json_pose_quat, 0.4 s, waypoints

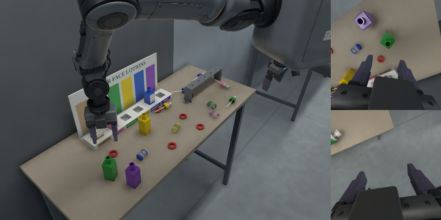R 299 -238 933, 19 -6 -98, 25 -96 11, 94. L 169 600 995, 0 0 -100, 22 98 0, 58. Base. Camera -517 669 1611, 73 -31 -60, -39 -92 0
{"right": {"position": [0.299, -0.238, 0.933], "rotation": [0.043, 0.986, 0.133, 0.091], "gripper": 0.094}, "left": {"position": [0.169, 0.600, 0.995], "rotation": [0.000, 0.110, 0.994, 0.001], "gripper": 0.058}, "base": [0.000, 0.000, 0.000]}

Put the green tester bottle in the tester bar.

{"left": {"position": [0.144, 0.607, 0.945], "rotation": [-0.001, 0.334, 0.943, -0.002]}}
